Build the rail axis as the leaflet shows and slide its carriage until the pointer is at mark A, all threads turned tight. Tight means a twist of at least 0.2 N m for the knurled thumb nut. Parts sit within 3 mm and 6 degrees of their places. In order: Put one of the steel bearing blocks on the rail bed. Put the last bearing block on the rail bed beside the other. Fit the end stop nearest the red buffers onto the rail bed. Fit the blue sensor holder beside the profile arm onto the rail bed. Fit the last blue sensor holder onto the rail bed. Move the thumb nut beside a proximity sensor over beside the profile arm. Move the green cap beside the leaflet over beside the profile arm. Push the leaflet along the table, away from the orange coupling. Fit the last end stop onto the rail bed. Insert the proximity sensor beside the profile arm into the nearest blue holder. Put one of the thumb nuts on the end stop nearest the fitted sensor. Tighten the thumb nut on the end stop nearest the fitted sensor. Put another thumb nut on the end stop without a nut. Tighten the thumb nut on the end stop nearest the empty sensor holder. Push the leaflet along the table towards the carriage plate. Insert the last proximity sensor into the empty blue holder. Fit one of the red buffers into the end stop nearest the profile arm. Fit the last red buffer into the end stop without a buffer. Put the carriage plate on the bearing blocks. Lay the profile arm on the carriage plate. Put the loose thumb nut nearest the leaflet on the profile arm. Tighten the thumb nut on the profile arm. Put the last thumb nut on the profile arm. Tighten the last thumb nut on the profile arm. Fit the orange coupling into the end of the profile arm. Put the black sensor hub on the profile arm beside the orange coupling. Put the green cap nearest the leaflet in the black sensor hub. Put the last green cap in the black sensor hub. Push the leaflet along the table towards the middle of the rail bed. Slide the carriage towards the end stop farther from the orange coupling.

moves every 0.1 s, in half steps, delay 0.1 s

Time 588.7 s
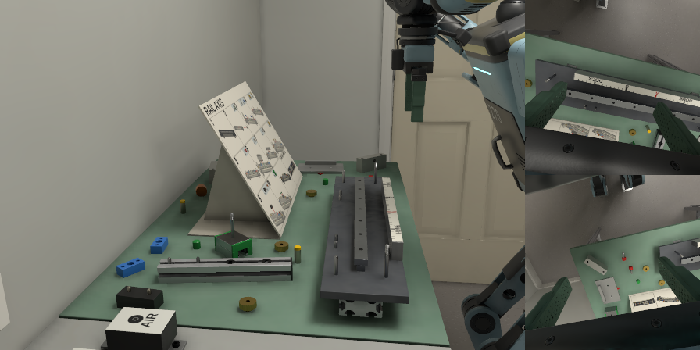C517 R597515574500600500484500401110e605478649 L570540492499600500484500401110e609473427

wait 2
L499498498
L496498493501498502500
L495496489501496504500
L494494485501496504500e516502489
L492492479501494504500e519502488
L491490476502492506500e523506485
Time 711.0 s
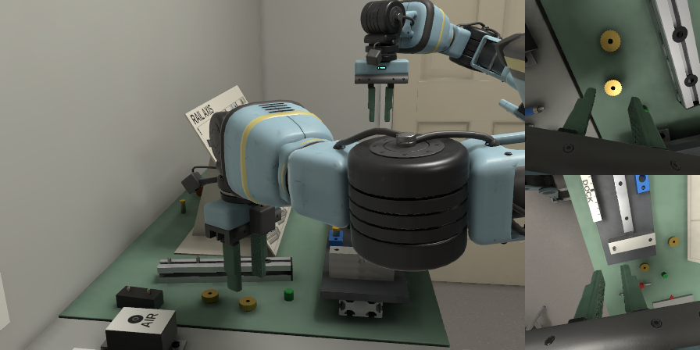C517 R562549530500600500401500517022e627514568 L491588418499600500564501577043e530533351

L500538500
L500528500
L500514500
hold
L500500500
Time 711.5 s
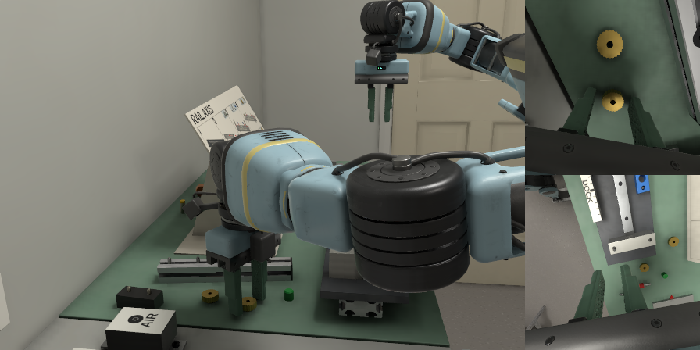C517 R562549530500600500401500517022e627514568 L491597418499600500563500577043e531537352

L500500500500500500460
L500500500500500500460
L500500500500500500460
hold
hold
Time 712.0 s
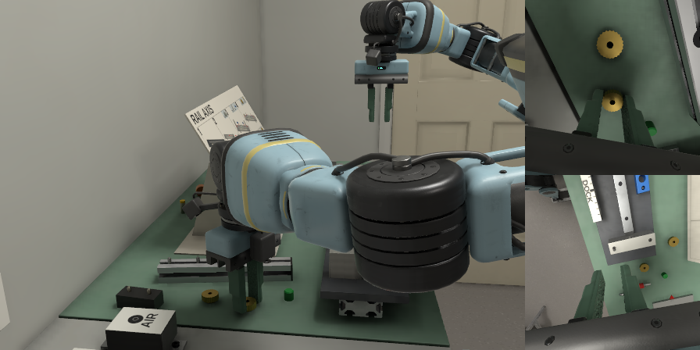C517 R562549530500600500401500517022e627514568 L491597418499600500563500577025e531537352

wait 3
L516480497500496500500
L536458496500488500500
L559432495500464500500
L576416496499438498500
L583408499498424499500
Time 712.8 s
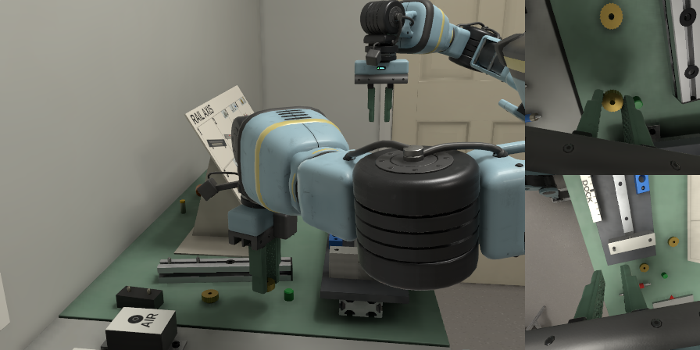C517 R562549530500600500401500517022e627514568 L500587418499600501548500588025e531534347

L585410498498418499500
L587430497499416498500
L587452499499418498500e502464487
L587470499499418498500e505438488
R500500500 L587484499499414498500e507430490
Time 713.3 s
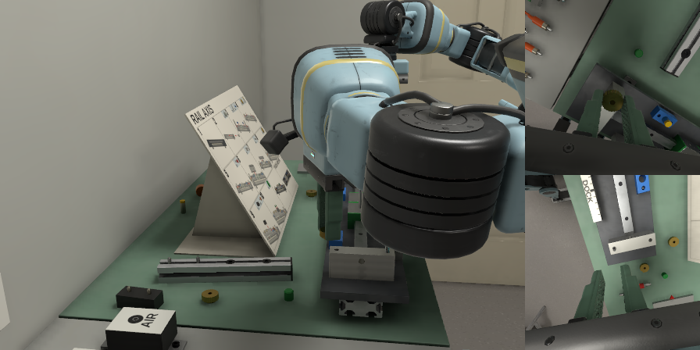C517 R562549530500600500401500517022e627514568 L523568418499600501474499597025e532524342

L585494500499416498500e508434493
L571500500499432496500e506452500
L552500499499452498500e503476503
L527500500499474498500
hold
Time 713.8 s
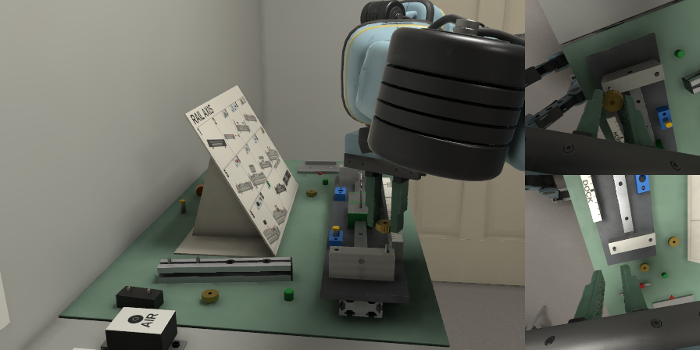C517 R562549530500600500401500517022e627514568 L541567418499600500424499565025e533510341

hold
hold
hold
L500504500
L500508500
L500510500
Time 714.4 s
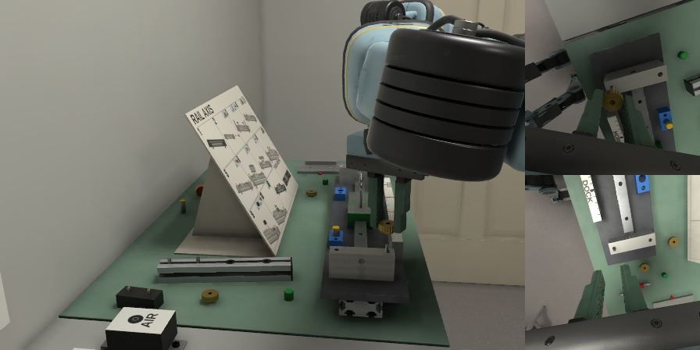C517 R562549530500600500401500517022e627514568 L542567418500600500423500564025e533510341

L500508500
L501508502502500501500
L501510502
L500510500
L500510500
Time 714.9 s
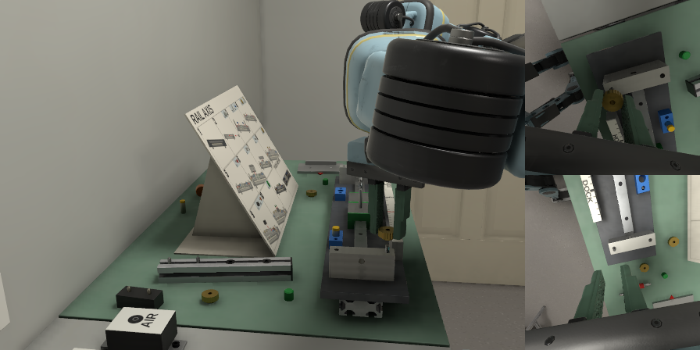C517 R562549530500600500401500517022e627514568 L542570418500600501423499564025e533512341

L500510500
L500510500
L498510501
L498510501
L500512500
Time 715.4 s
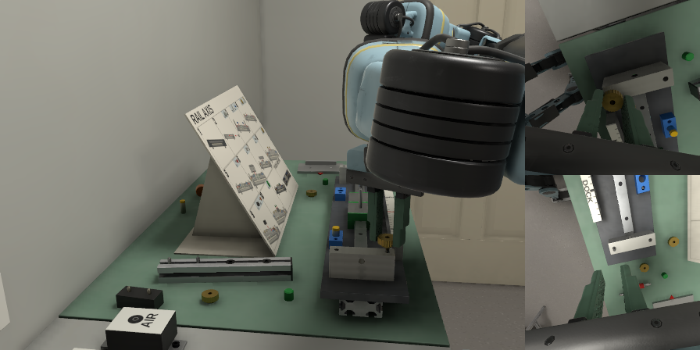C517 R562549530500600500401500517022e627514568 L542572418500600501423499564025e533513341

L500510500
hold
L498500501
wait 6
L499502502500506500500
L499502502500544500500
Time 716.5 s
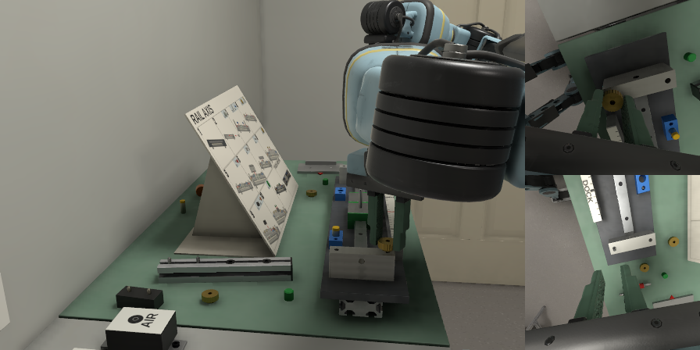C517 R562549530500600500401500517022e627514568 L542574418500600501423499564025e533514341

L499502502500584500500
L498502501500602500500
L498502501500606500500e499504498
L498502501500608500500
L499502502501608502500
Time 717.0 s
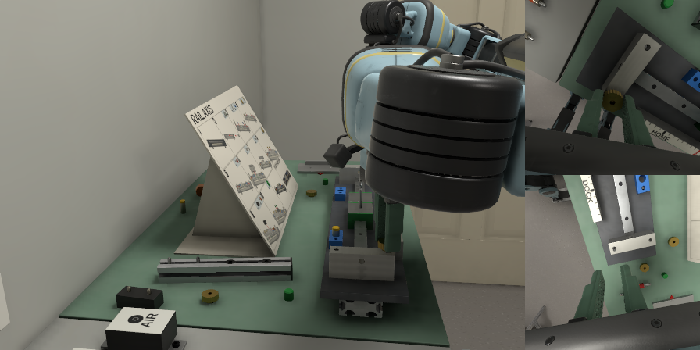C517 R562549530499600500401500517022e627514568 L542574418500600501493499600025e532516341

L499502502501606502500
L499502502500606500500
L498502501500606500500e499504498
L498502501502608499500
L498502501500608500500
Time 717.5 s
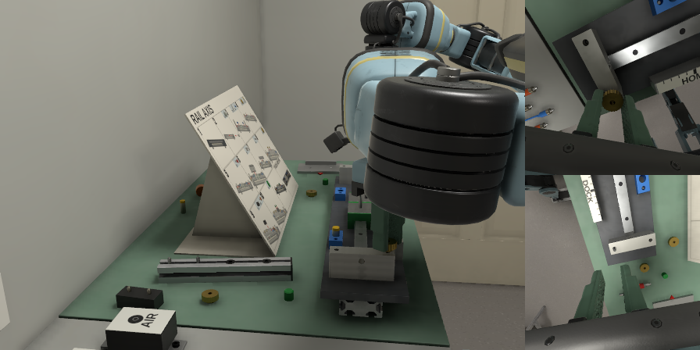C517 R562549530500600500401500517022e627514568 L542574418500600501579500561025e532518341

L498500501501606502500e500504500
L499500502502606499500
L498500501502606499500
L498500501501606502500e499504498
L498500501501606502500
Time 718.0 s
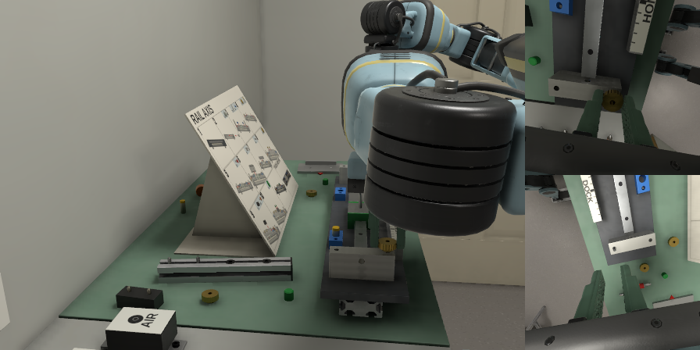C517 R562549530500600500401500517022e627514568 L542574418500600501594500467025e532520341

L498500501500606500500
L498500501500606500500e499504498
L498500501502606501500
L498500501502606501500
L498500501500606500500e499500498
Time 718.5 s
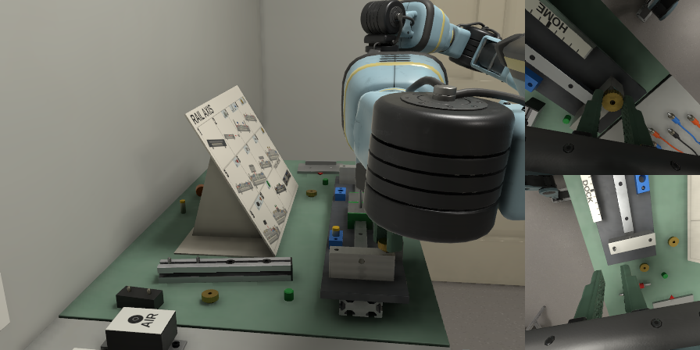C517 R562549530499600500401500517022e627514568 L542574418500600501524501403025e532521341

L498500501500606500500
L498500501501606502500
L498500501502606501500
L498500501502606499500
L498500501500606500500e500498500
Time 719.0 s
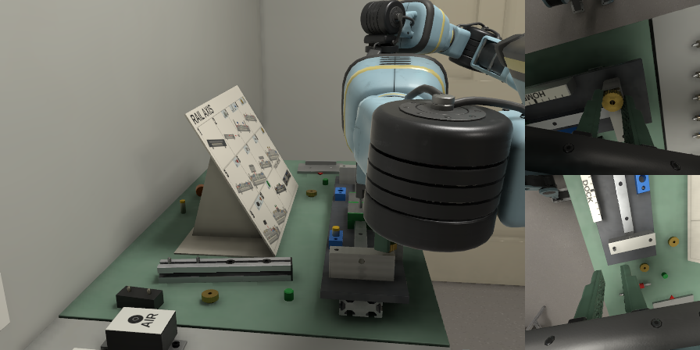C517 R562549530500600500401500517022e627514568 L542574418500600501432501427025e532523341

L498500501500606500500
L498500501500600500500
L498500501500562500500
L498500501500522500500
hold
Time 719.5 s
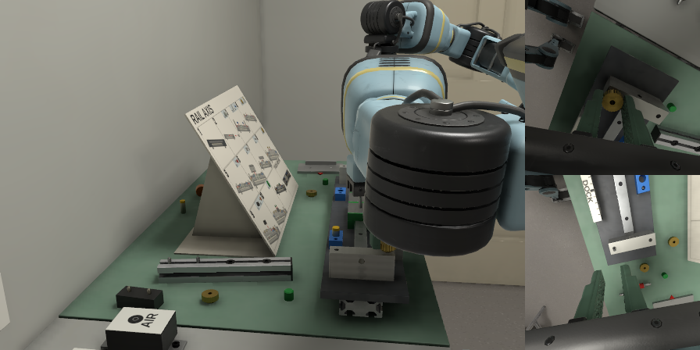C517 R562549530500600500401500517022e627514568 L542574418500600501400500495025e532524341

hold
L498500501500454500511
L498500501500408500500
L498500501500390500500e501490502
L500500500500388500500
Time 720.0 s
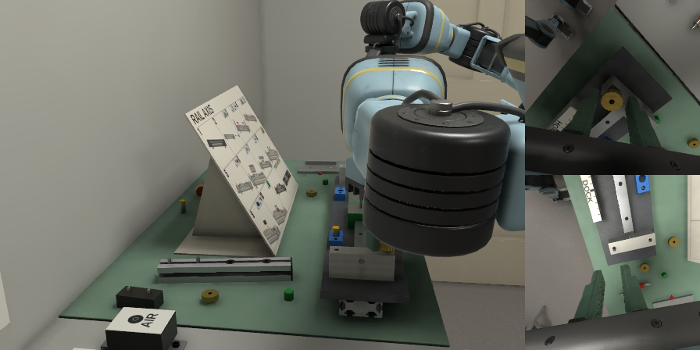C517 R562549530500600500401500517022e627514568 L542574418500600501411500454036e532524341

L500500500500390500500
L502500499500390500500
L500500500500390500500e500492500
L500500500500390500500
L500500500500390500500
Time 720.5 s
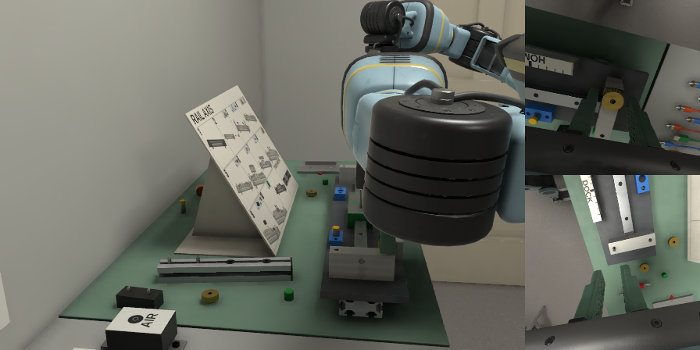C517 R562549530500600500401500517022e627514568 L542574418499600501494500400036e532522341

L500500500502390499500
L500500500502390499500e501492498
L500500500499390498500
L501500502499390498500
L501500502500390500500
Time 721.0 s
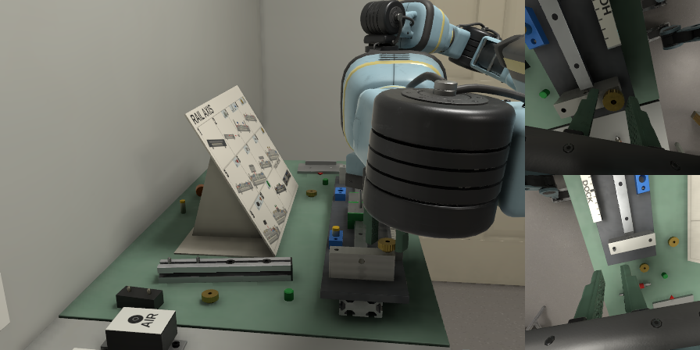C517 R562549530500600500401500517022e627514568 L542574418500600501582500443036e532521341

L500500500500392500500
L500500500500392500500e501488498
L500500500500390500500
L500500500500390500500
L502502499500390500500
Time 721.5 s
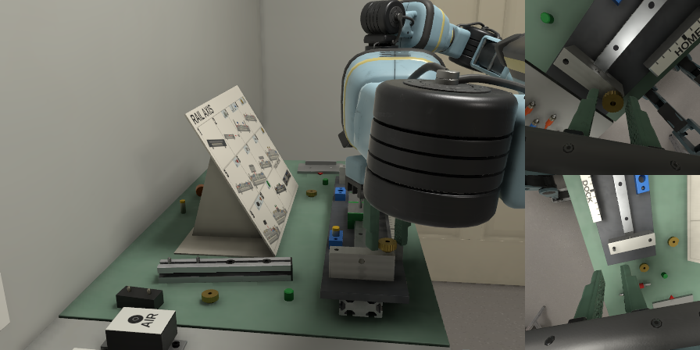C517 R562549530500600500401500517022e627514568 L542574418500600501591500540036e532519341

L500500500500390500500
L500498500499390498500e501488504
L500500500499390498500
L500500500500390500500
L500500500500390500500
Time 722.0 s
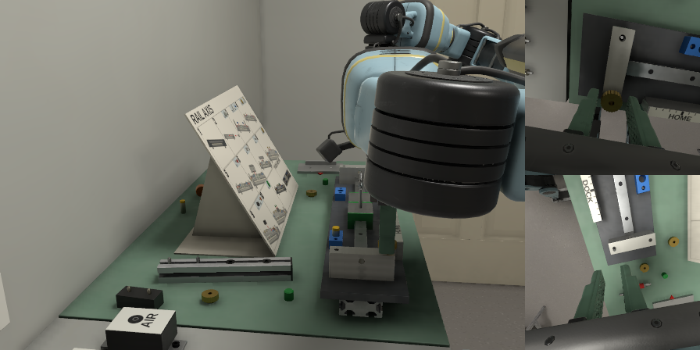C517 R562549530500600500401500517022e627514568 L542574418500600501513499599036e532517341

L500500500500390500500e502486499
L500500500499390498500
L500500500499390498500
L500500500498398501500
L500498500498436501500
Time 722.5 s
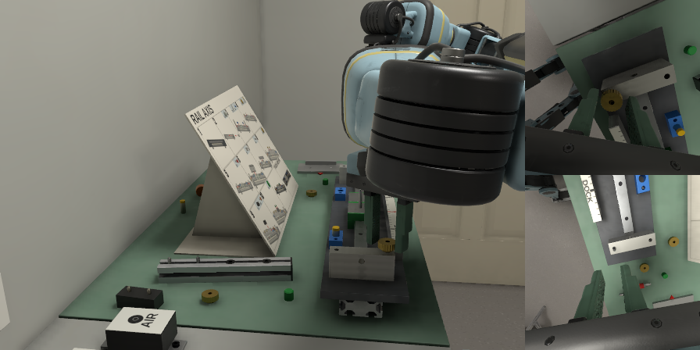C517 R562549530500600500401500517022e627514568 L542574418500600501422499563036e532515341

L500500500500484500464
L499500498500542500500
L500500500500588500500e499500498
L498500501500606500500
L498500501500610500500
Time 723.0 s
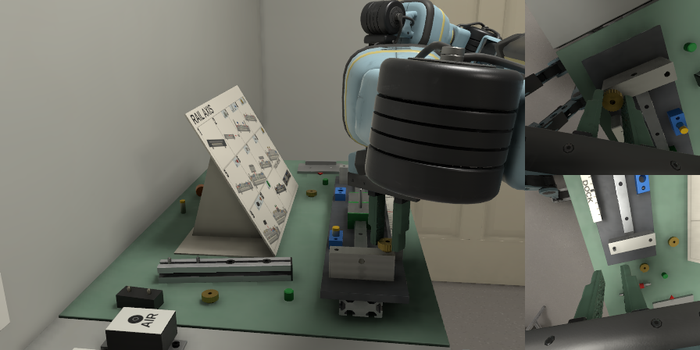C517 R562549530500600500401500517022e627514568 L542574418500600500439500579024e532515341

L498500501500610500500
L498498501502610501500
L496498501502610501500e501504496
L496498501500610500500
L497498503500610500500
